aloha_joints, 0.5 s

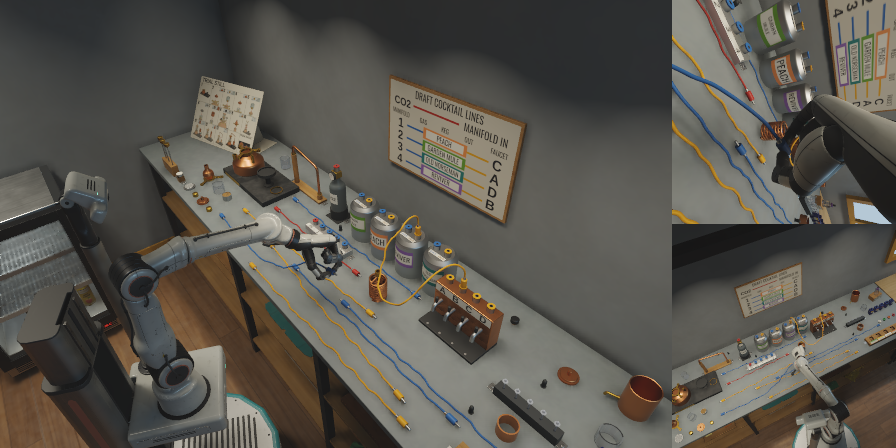R joints -29 -5 110 -53 43 0, 616 170 952, 33 -46 -82, 84 54 4, 4, tips 24 47 154, 26 80 157, 9 64 89, -14 62 79, -32 59 72. Torso joints 298. Base. Camera 446 -939 2029, 13 78 -61, 98 -21 -6
[-0.498, -0.081, 1.914, -0.933, 0.742, -0.006, 0.03, 0.024, 0.047, 0.154, 0.026, 0.080, 0.157, 0.009, 0.064, 0.089, -0.014, 0.062, 0.079, -0.032, 0.059, 0.072, 0.298, 0.000, 0.000, 0.000]

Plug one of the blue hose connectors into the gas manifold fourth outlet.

[-0.480, 0.060, 1.640, -0.560, 0.806, -0.056, 0.00, 0.027, 0.072, 0.143, 0.031, 0.058, 0.144, 0.009, 0.064, 0.088, -0.014, 0.062, 0.079, -0.031, 0.059, 0.072, 0.298, 0.000, 0.000, 0.000]
